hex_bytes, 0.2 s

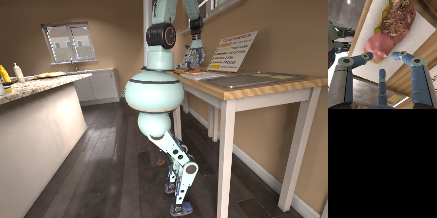R 239 44 1132, 0 100 0, 98 0 20, 50, tips 0 -33 147, 29 16 146, -29 16 147. Base. Camera 1028, -3 32 95, 100 9 0

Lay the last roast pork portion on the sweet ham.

7FE7FE73C800800800A5C800800800800800800800800800800800800
